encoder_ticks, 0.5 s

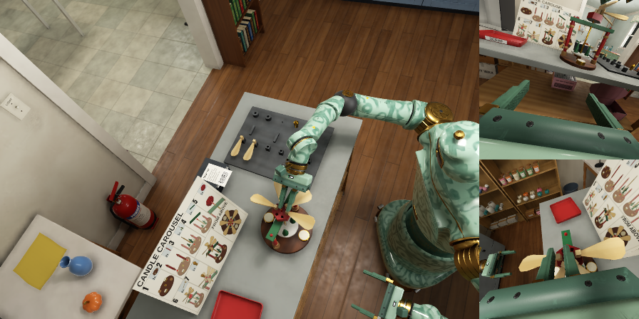R joints 120 17 -75 72 -98 71 -23, 654 52 257, 35 71 -62, 88 -47 -4, 17. L joints -51 62 34 144 -50 -7 -69, 432 289 17, 87 -47 -17, -47 -88 4, 110. Torso joints 181. Base. Camera 598 398 1263, 18 -46 -87, -98 1 -20
3409,2242,1198,2871,937,2855,1789,17,1464,2756,2440,3682,1483,1968,1263,110,181,0,0,2048

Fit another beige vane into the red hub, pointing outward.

3476,2358,1143,2968,815,2877,2004,17,1464,2756,2440,3682,1483,1968,1263,110,181,0,0,2048
